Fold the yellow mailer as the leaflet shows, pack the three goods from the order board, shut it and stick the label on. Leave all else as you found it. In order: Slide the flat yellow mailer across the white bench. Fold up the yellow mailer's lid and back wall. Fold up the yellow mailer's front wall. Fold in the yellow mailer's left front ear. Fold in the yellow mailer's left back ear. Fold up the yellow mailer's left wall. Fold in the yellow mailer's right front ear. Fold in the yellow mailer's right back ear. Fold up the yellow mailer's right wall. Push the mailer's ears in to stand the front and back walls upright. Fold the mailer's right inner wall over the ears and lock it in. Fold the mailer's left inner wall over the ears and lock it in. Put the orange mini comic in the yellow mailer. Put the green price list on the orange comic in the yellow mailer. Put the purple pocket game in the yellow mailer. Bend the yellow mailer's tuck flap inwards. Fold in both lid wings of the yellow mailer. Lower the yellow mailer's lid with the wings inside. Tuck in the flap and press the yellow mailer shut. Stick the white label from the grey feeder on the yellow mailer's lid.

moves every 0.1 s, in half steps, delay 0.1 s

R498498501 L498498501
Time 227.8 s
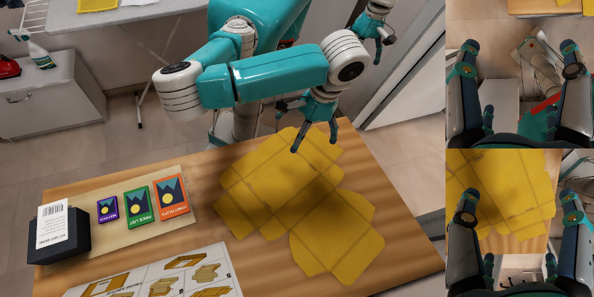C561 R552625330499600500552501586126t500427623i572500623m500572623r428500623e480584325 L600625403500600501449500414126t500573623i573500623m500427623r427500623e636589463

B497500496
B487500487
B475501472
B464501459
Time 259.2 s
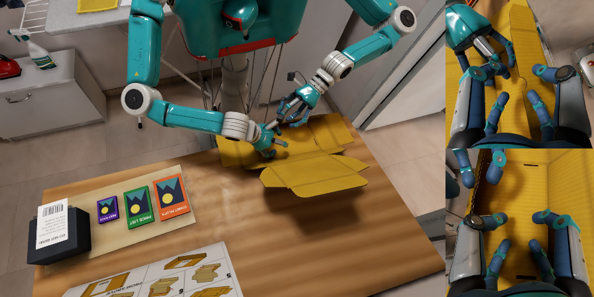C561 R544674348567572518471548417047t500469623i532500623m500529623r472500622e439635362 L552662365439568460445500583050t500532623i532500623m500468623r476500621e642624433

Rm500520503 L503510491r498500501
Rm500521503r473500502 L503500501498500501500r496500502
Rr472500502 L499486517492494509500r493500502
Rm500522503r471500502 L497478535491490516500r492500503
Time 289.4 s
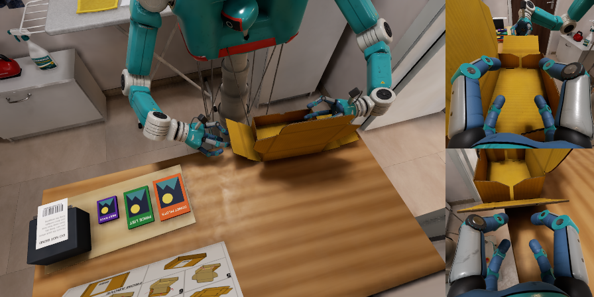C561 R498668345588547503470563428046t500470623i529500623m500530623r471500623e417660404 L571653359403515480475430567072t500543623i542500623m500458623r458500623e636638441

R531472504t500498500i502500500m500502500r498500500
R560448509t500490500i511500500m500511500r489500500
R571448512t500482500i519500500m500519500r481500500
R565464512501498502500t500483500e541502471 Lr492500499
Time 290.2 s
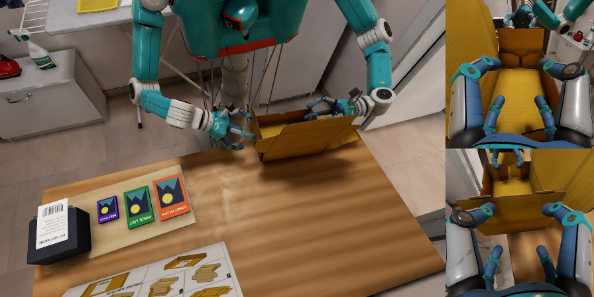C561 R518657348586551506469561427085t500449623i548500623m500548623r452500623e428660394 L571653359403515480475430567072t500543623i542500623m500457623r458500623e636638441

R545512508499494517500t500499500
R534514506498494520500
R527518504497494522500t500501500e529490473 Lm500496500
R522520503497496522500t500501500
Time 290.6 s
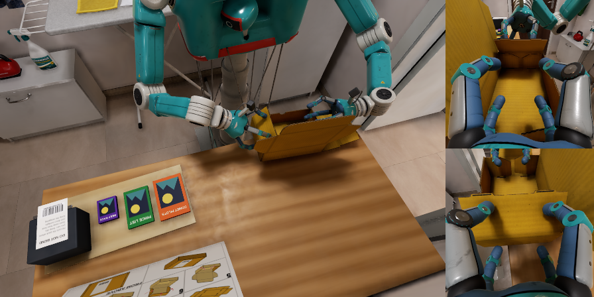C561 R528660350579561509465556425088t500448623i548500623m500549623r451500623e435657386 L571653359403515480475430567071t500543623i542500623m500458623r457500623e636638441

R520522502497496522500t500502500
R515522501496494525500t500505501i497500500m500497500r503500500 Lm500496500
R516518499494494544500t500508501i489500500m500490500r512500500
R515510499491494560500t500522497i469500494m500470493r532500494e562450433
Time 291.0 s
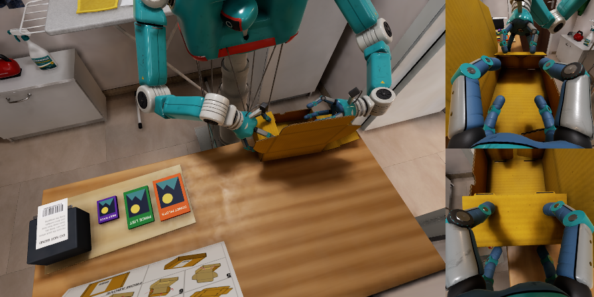C561 R531665350567574510459548422085t500450623i549500623m500548623r450500623e440654381 L571653359403515480475430567072t500543623i542500623m500457623r457500623e636638441

R511508496489496556500t500516498i475500496m500476496r525500496e562454445
R512510498493498542500t500505499i489500498m500488498r512500498e551462462
R510510499495500535500t500491502i507500502m500504501r495500501e539460466
R508512497494500534500t500490502e534456463
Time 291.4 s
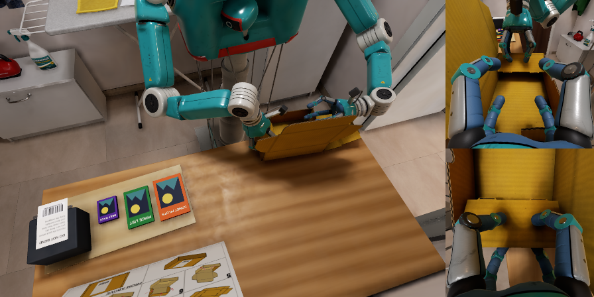C561 R532667349534594506448524418052t500467621i529500620m500532621r468500621e451645369 L571653359403515480475430567072t500543623i542500623m500457623r457500623e636638441

R503514495494500534500i508500502m500506501e530454465 Lr493500500
R500512494495500535500i503500501e533448466 L501512504501500502500
R502506493493500547500e556426460
R506500492490500558500e580408462
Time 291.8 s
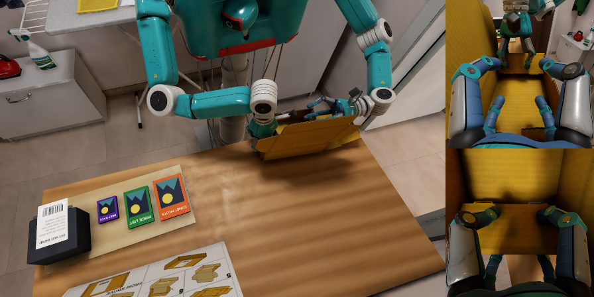C561 R532670349510600502444507417067t500457623i538500622m500538623r462500622e458635361 L571653359403515480475430567072t500543623i542500623m500457623r456500623e636638441

R504500494490500558500e585414478
R499506496491502549500e577434495 Lr495500499
R496508499495502535500t500509499i490500499m500490499r509500499
R496508499497500522500t500510498i488500498m500489498r511500498e536478507
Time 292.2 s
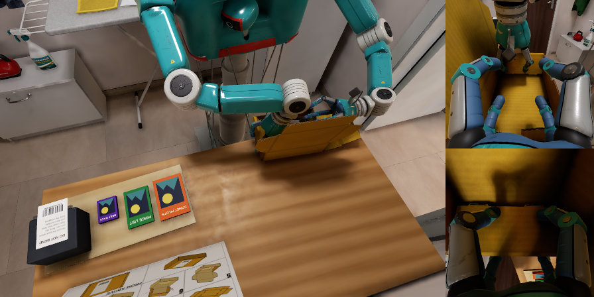C561 R532670347470595494447478418068t500457623i539500623m500539623r462500623e475617356 L571653359403515480475430567072t500543623i542500623m500457623r456500623e636638441

R496506499498500507500t500511498i486500498m500488498r512500498e510486499
R494502500502500493500t500504500i493500499m500496500r504500500e484490489 Lr495500500
R489502499505500477500t500501500e449488475
R487502498508500461500e423488467
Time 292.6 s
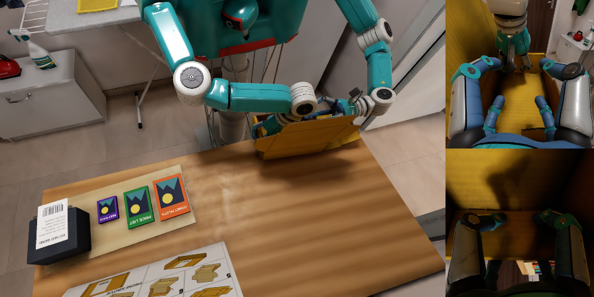C561 R531671347463593493449473418046t500468622i532500622m500528621r473500621e478613356 L571653359403515480475430567072t500543623i542500623m500457623r457500623e636638441

R484500497511502450500e397502471
R482498498512502447500
R482498498507500460500
R482498498504500475500t500504500i492500499m500497499r503500499
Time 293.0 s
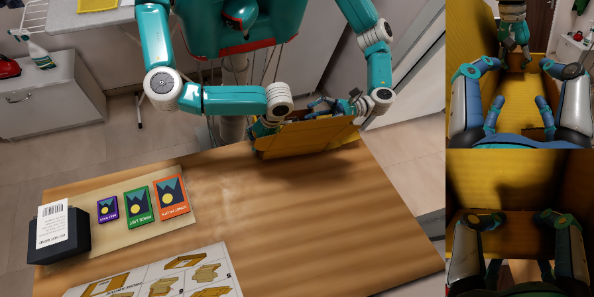C561 R530672347495600499444496417049t500467622i532500622m500528622r472500622e460613351 L571653359403515480475430567072t500543623i542500623m500457623r457500623e636638441

R484496497t500507499i490500498m500495499r505500499 Lr496500499
R486496496499500503500t500508499i489500498m500494499r506500499 Lm500496500
R488498496499500509500t500510498i488500497m500493498r507500498
R492500496499500509500t500511497i486500496m500493498r507500498
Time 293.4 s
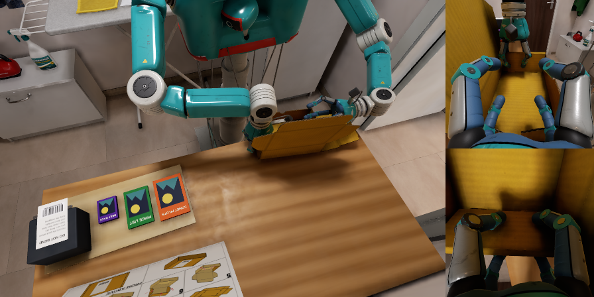C561 R527672347504600501444503417044t500467623i530500623m500525621r476500621e452615350 L570653359403515480476430567072t500543623i542500623m500458623r458500623e635638441

R497504497t500511497i485500496m500492498r508500498
R499506498t500511497i485500495m500492498r507500498 Lr494500500
R498506501t500510497i484500495m500491497r507500498
Rt500510497i483500494m500490496r508500497 Lr493500500
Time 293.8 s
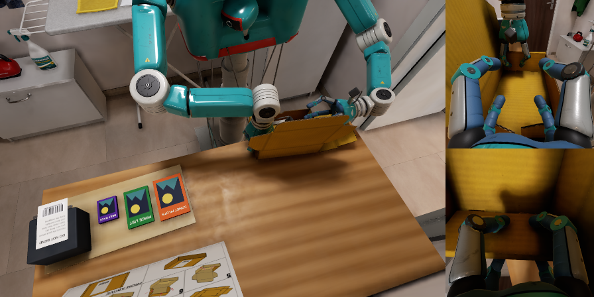C561 R527672346501600500444501417033t500473622i526500622m500520620r482500620e454614350 L570653359403514480476430567071t500543623i542500623m500458623r459500623e635638441

Rt500511496i482500493m500488495r509500496 Lm500495500
Ri481500492m500487494r510500495
R497506499499500498500t500512495i480500491m500486493r511500494 Lr493500500
R496502499502500482500t500513495i478500491m500485493r512500494 Lr492500500
R493500498507500470500t500514495i477500490m500484492r513500494 Lm500494500
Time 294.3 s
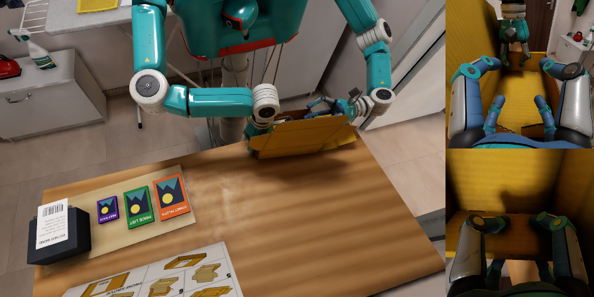C561 R527672346502600500444501417032t500474622i525500622m500520620r482500619e454614350 L570653359403514480476430568072t500543623i542500623m500458623r458500623e635638441

R491500497504500486500t500514494i477500489m500483491r514501493 L501512504
R489500497499500511500t500515493i476500487r515500492
R489500497497500522500t500516493i475500487m500484492
R484500497496500520500t500517493i475500487m500483491r515500492
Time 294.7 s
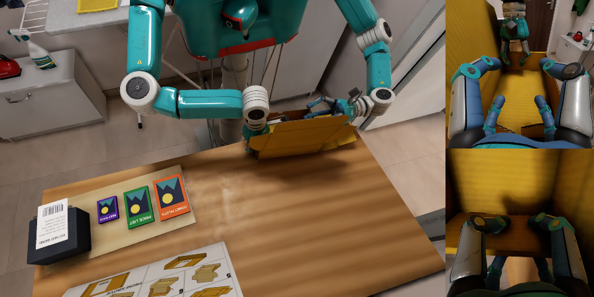C561 R526672346510600502444507417028t500475622i523500622m500517619r485500618e449616351 L570653359403514480476430567072t500543623i542500623m500458624r458500623e635638441

R486502496t500516492i475500486
R492504496t500516493i475500486m500485491r513500492
R500506500499500503500m500486491r512500492
R503506501t500510495r512500492
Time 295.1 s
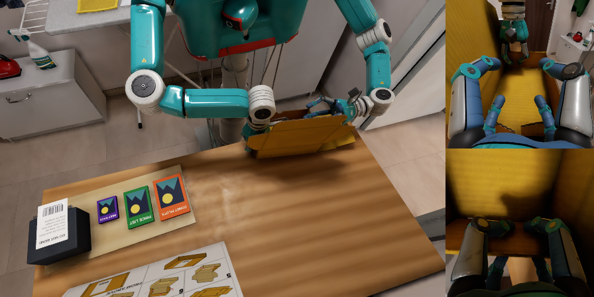C561 R524673346501600500444501417015t500483619i516500619m500511617r491500616e452614350 L570653359403514480476430567072t500543623i542500623m500458624r458500623e635639441

Rt500511493i479500486m500485490r513500491 Lm500494499r492500499
Rt500512493i478500486r514500491
Rt500513493i477500485m500484489r515500490
Rt500513492i476500484m500483488r516500489 Lr491500500
Rt500514491i475500483m500482487r517500488 L499506504
Rt500515491i475500482m500481486r518500487 L471478514501498496500
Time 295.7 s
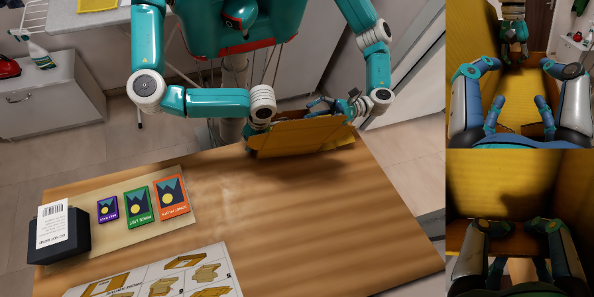C561 R525673346500600499444499417014t500483619i516500619m500511617r491500616e452614350 L570653359403514480476430568072t500543623i542500623m500458623r458500623e635639441

R501506497i474500481m500480485r518500486 L436448524501496491500m500494500
R504506482t500516490i473500480m500479484r519500485 L401440519499494490500m500500501r499500500
R507506464 L381458510498494488500m500504500r505500500
R507506453t500517488i471500478m500478482r521500483 L371478499499494490500m500505500r506500500
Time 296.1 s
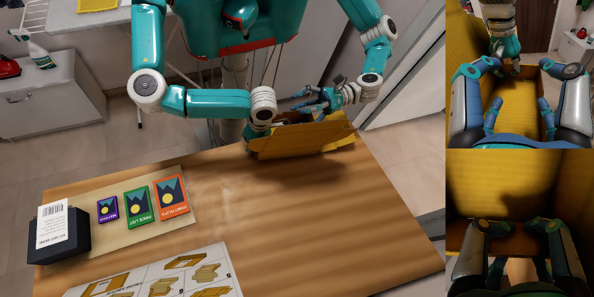C561 R525673343500600500444499417014t500484619i516500619m500511617r491500616e453614350 L555644362405521477469432567077t500543623i542500623m500453623r451500623e638636441

R506506449t500518488i471500477m500477481r522500483 L374492490499496490500r505500500e472472423
R507506451i470500476m500476481r522500482 L382504483498496488500r503500500e463468415
R506506456t500519487i469500475m500475480r523500481 L399516475500496487500
R503506472i468500474m500475479r524500480 L423530471500494487500
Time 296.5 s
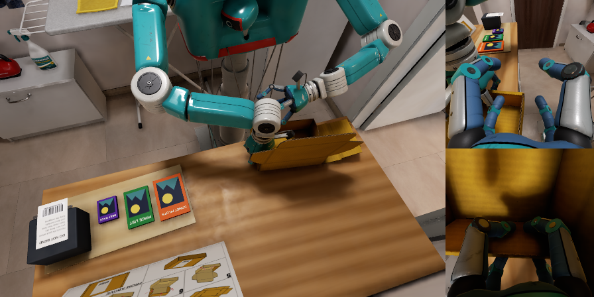C561 R527673333499600500444499417013t500484618i516500619m500511617r491500616e456612350 L528644360408530474461436566073t500543623i542500623m500457623r456500623e632630425

Rt500520486i468500473m500474478r525500479 L448540471500494487500
R499506498 L473536482
L492528494
R499508498 L500520500
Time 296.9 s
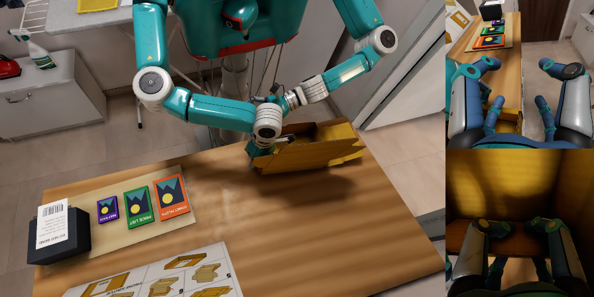C561 R527673331499600500444499417013t500484618i516500619m500511617r491500616e457612350 L519652355411536471455439565073t500543623i542500623m500457623r457500623e623628415

Rt500518487i469500475m500476480r523500481 L502512499
Rt500513492i475500483m500482487r517500488 L501512502
Rt500507496i483500490m500489493r510500494
Rt500503499i488500494m500494497r504500498 L499508503m500495501
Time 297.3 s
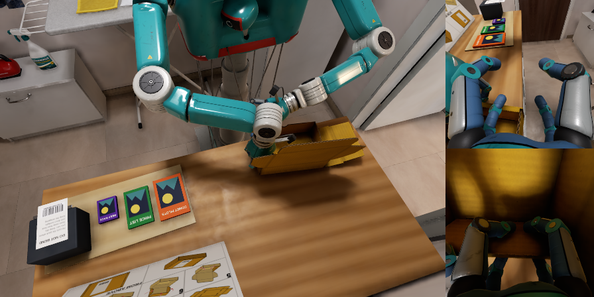C561 R527673331499600499444499417014t500484618i516500619m500511617r490500616e457612350 L519654354411535471454440565069t500543623i542500623m500461623r457500623e623630416

Rt500502500i491500496m500497499r501500500
Rt500501500i493500497m500499500r499500501 Lm500494501
Rt500501500i495500498m500500501r498500501 Lm500493501
Rt500499500i497500499m500502501r497500501
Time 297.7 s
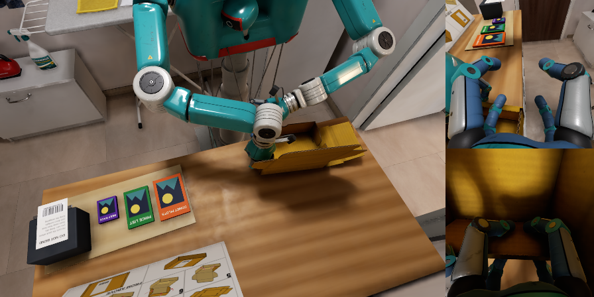C561 R527673331499600500444499417016t500482619i515500619m500511617r489500617e457612350 L519654354411536471454440565069t500543623i542500623m500461623r457500623e623630416

Rt500498501i499500500m500503502r496500502 Lm500492500
Rt500496501i502500501m500504502r496500502 L499508503
Rt500498501m500502501 L499514503m500491500
Ri499500499r499500500 L499520504m500490500
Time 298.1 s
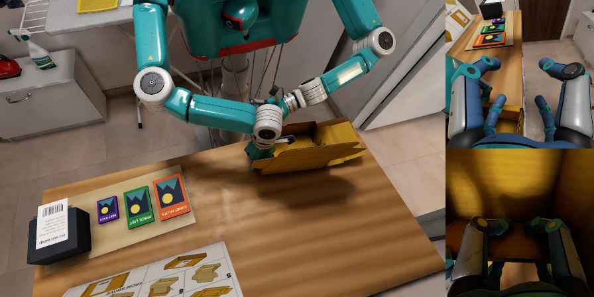C561 R527674331499600500444499417022t500480620i516500619m500515619r485500618e457612350 L519654354411536471454440565068t500543623i542500623m500461623r457500623e623630416

Rt500504498i494500497m500496498r504500498 Lm500488500
Ri493500497m500495498r505500498 L499518504
Rt500509495i486500492m500488493r512500493 Lm500485501
Rt500505498i490500495m500493496r507500497 Lm500484501
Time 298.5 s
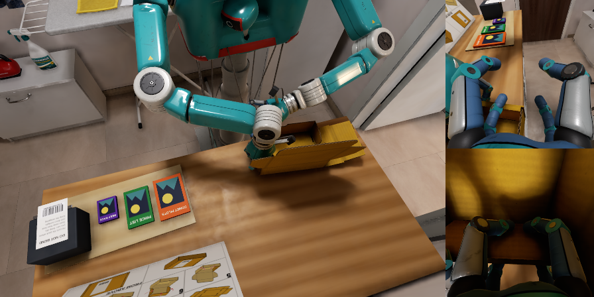C561 R527675331500600500444500417018t500482619i515500618m500513618r488500617e457612350 L519654354411535470454441566066t500543623i542500623m500463623r457500623e622630416

Rt500507498i487500494m500490496r508500497 Lm500483501
Lm500482500
Ri486500494 Lm500481500
Rm500490495r508500496 Lm500480500
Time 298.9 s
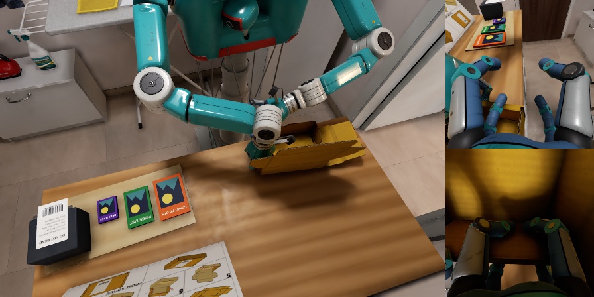C561 R527674331500600500444500417015t500484619i514500619m500512618r489500618e457612350 L519654354411535470454441566067t500543623i542500623m500463623r457500623e622630416

Ri486500493m500490494 Lm500479499
Lm500478499
Lm500478499
R499498503 Lm500477499
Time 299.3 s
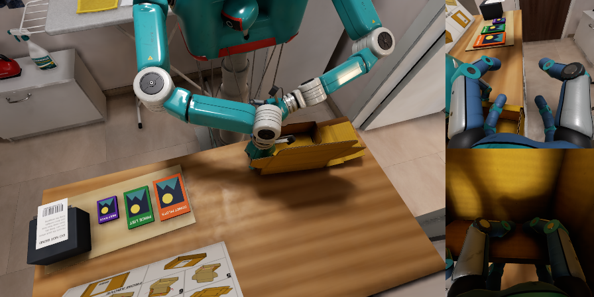C561 R527674331500600500444500417015t500484619i514500620m500512619r489500618e457612350 L519654354411535470454441566068t500543623i542500623m500461623r457500623e622630416

Rt500508496i483500490m500487492r511500494
R498498501502500499500t500510495i481500488m500484490r513500492 Lm500476498
Rt500512494i478500486m501482488r516500490
Ri478501485 Lm500475498
Rt500506497i488500493m500490494r508500495 L520496504t500491500i492500500m500502501r508500500
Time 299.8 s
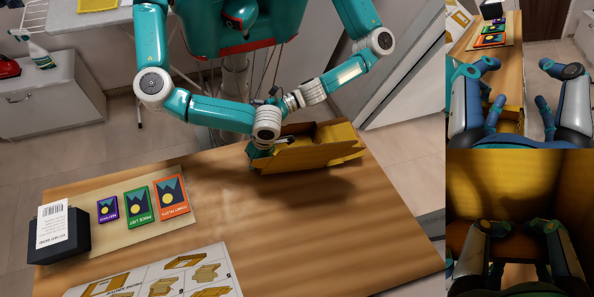C561 R527674331500600500444500417014t500484619i514500620m500512619r490500618e457612350 L519654354411535470454441566069t500543623i542500623m500460623r457500623e622630416

Rt500499500i499500500m500499500r501500500 L553456506t500488500i488500500m500510500r512500500
Rt500498500i502500500m500502500r498500500 L587430502507500502500t500488500i488500500r512500500
R499496503t500497500i503500500m500503500r497500500 L610430501t500487500i487500500m500513499r512500500
R499476503t500500499i501500500m500501500r499500500 L622452499t500489500i488500500m500512500r512500500
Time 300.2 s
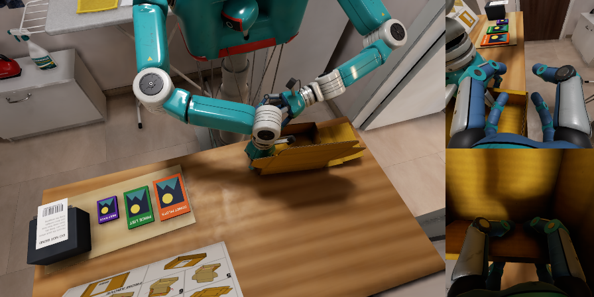C561 R527674331500600500444500417018t500482620i516500620m500513619r488500618e457612350 L532645355411537471454439564050t500531623i531500623m500468624r468500623e630626419

R499440503t500499500i501500500m500501500r499500500 L627468495503500501500t500494498i491500497m500510497r510500497
R497424503500500487500t500487502i513500502m500515503r486500503 L629478495t500497500i497500500m500503500r503500500
R492436503504502467500t500473502i523500502m500530503r474500504 L632486496502500499500t500496499i494500498m500506498r506500498
R489454506511502444500t500475502i522500502m500527503r475500504e401528508 L631494494504500499500t500488496i484500494m500515494r515500494
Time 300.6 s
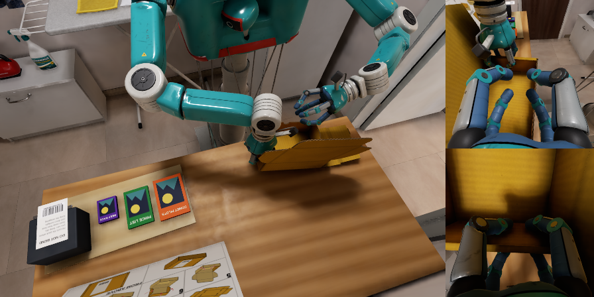C561 R527663331507600501444504417033t500475621i522500621m500521620r481500620e454608348 L560639354411536472455437563032t500522623i522500622m500477622r477500622e641623431

R491462510513502426500t500488501i515500501m500517501r482500502e380554526 L630502492t500498499i496500499m500504499r504500499
R494466515514504415500t500498501i508500501m500506501r490500501e380572545 L630512492503500501500t500503501i504500502m500497502r497500502
R501468521514504411500 L633518493
R509476527514504409500 L628530493502500499500
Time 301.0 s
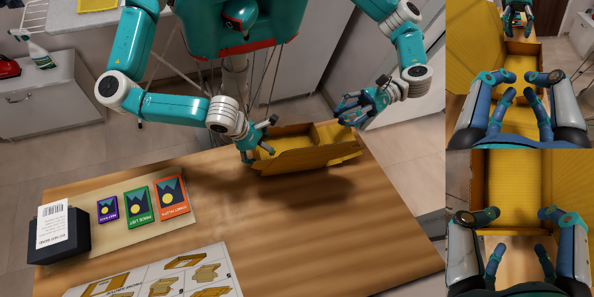C561 R527655333558581509455541421072t500457623i541500623m500542623r459500623e431617353 L588640352411536472455436562024t500519622i517500622m500482622r482500622e646621439

R515486531514504411500i501500500 L622544493504500499500
R514498523512504430500i501500500r499500500 L604564490
R508512510505504465500 L580584488
R503522503 L543596483502498499500
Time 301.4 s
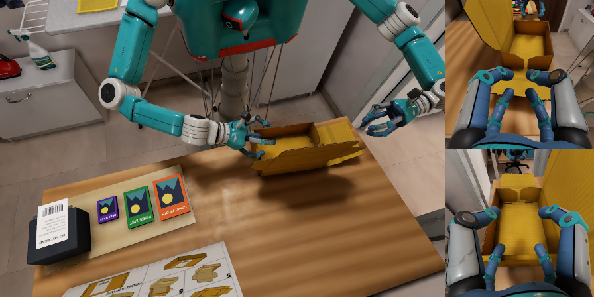C561 R530653338592537511482566427071t500457623i542500623m500542623r458500623e419638369 L613651350411536473455435561028t500521623i521500623m500479623r479500623e644622436

R501522502 L489600479504498499500
R499518503 L457582479
L469542489
R503512501m500501500r496500500 Lt500503501
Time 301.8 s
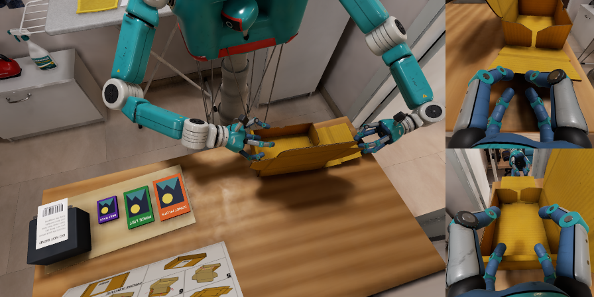C561 R529655338593536511483566427070t500457623i542500623m500541623r461500623e420641372 L611670346411536472455434560026t500518621i521500623m500479623r479500623e634627425

Lt500504502i501500501
Rr494500501
Rm500503500 L495500497t500505503
Rr493500501 L511500501t500506503
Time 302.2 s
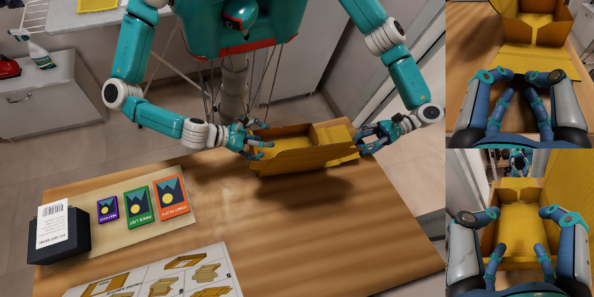C561 R530655338592537510482566427070t500457623i542500623m500541623r461500623e420641372 L611670346411536472455434560026t500518622i521500623m500479623r479500623e633628425

Rm500504500r493500500 L524500502t500499502i496500501m500505500r504500500
Rr492500500 L528500503t500495500i495500500
Rm500505500 L524502502t500493499i494500500m500505500r505500500
Rr491500500 Lt500496499i495500498m500504499r504500499
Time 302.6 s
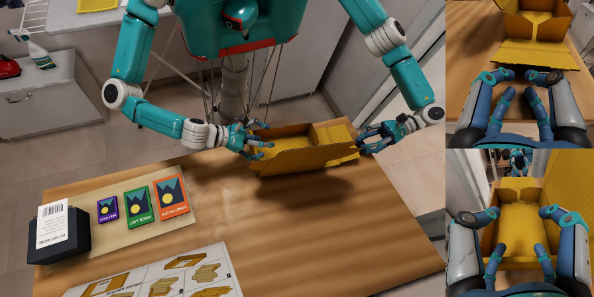C561 R530655338593536511482566427070t500457623i542500623m500541623r460500623e420641372 L615671346411536473455434560022t500518624i518500624m500482623r482500623e632626422

Lt500489494i483500491m500515492r516500492
Rm500506500r490500500 Lt500498499i496500499m500503499r503500499
Lt500494497i491500496m500509496r509500496
Rr489500500 Lt500491496i488500493m500513493r512500493
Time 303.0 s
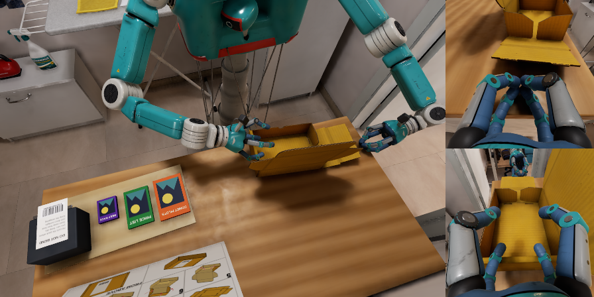C561 R530655338593536511483566427070t500457623i542500623m500541623r460500623e420641372 L616671346411537473454434560007t500511621i508500620m500490620r491500620e631626421

Rm500507500 Lt500507502i510500503m500491503r491500503
Rr489500500 L492490503503500495500t500514503i516500504m500485504r484500504
Rr488500500 L479480507503500491500i516500504r485500504
L472474511503500489500t500504502i506500502m500495502r495500502
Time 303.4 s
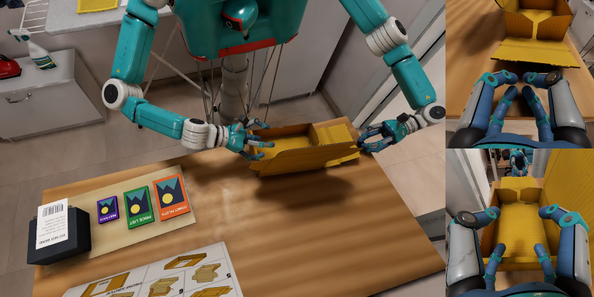C561 R530655338593536511483566427071t500457623i542500623m500541623r459500623e420641372 L615670347412539473453435559021t500518622i516500622m500483622r484500622e633626422

Rm500507500 L478482510501500491500t500507501i509500501m500492501r491500501
Rr488500499 Lt500508500i508500500m500492500r492500500
Rm500507500 L498496501r492500500
hold
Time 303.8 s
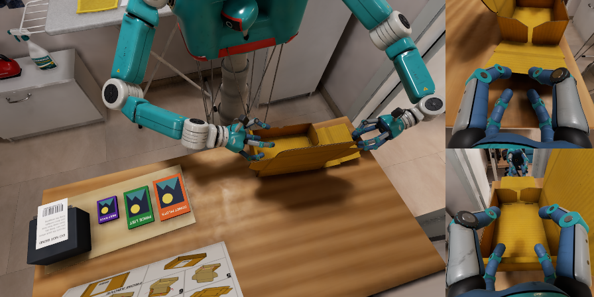C561 R530655338593536511483566427071t500457623i542500623m500542623r459500623e420641372 L612667348414544474449437559039t500527623i526500623m500475623r474500623e639626430

Rr488500499 Lt500501500
hold
L482500496
L457504491
Rr487500500 L451482491503500495500
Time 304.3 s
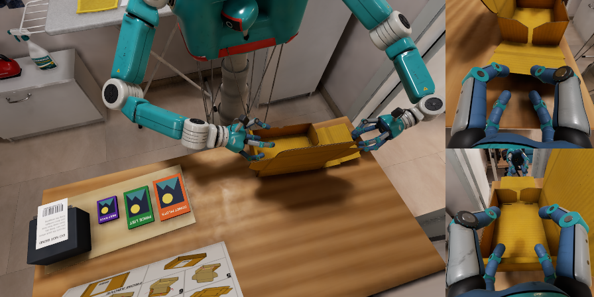C561 R530655338593536511483566427072t500457623i542500623m500543623r458500623e420641372 L610667348414544473450437559044t500529623i528500623m500472623r471500623e639626431

L460448493504500488500e524468509
Rm500507501 L462428494504500482500
L454428494506500479500
Rm500506500 L444436491507500477500
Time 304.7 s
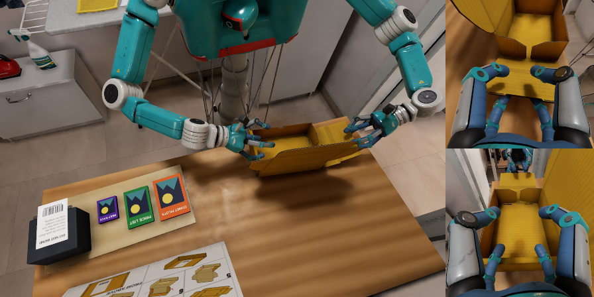C561 R530655338593536511483566427073t500457623i542500623m500543623r457500623e420641372 L601659346418551475445439557044t500529623i528500623m500472623r471500623e642621432

Rr488500499 L439444487509500476500
L437456488508500478500
Rm500505499 L437466488506500481500r501500500
L453478493504500486500
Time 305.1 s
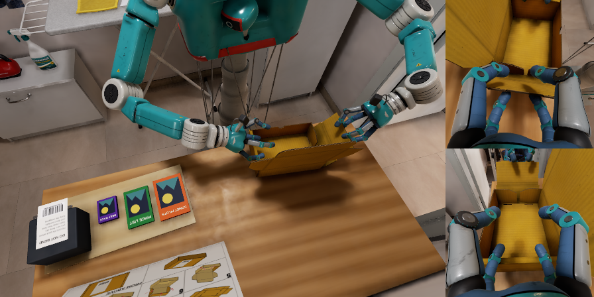C561 R530655338593536511483566427073t500457623i542500623m500544624r457500623e420641372 L588648344428566478435447554044t500529623i528500623m500472623r470500623e644611427

Rm500505500 L475488496
Rm500505500 L516502503498500507500
L556516511494500521500r502500500
Rm500504500 L585528516492500528500
